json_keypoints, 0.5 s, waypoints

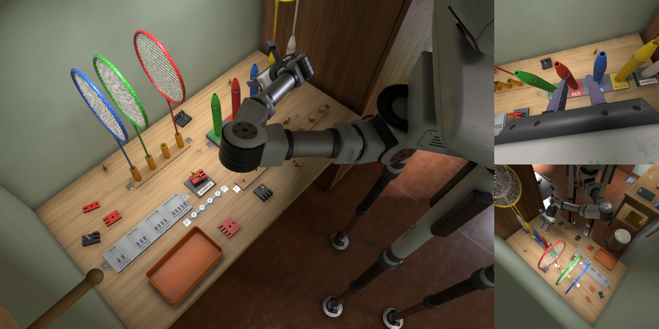R 626 -273 244, 63 -36 -69, -49 -87 0, 36. Base. Camera 455 554 1092, 12 -51 -85, -97 -23 0
{"arm": {"points": [550.2, -229.8, 326.8, 639.8, -248.3, 244.3, 612.5, -296.9, 244.4]}, "base": [0.0, 0.0, 0.000]}

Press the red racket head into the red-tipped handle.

{"arm": {"points": [658.2, -89.3, 242.1, 746.4, -101.9, 157.1, 721.4, -151.8, 156.8]}, "base": [0.0, 0.1, 0.000]}
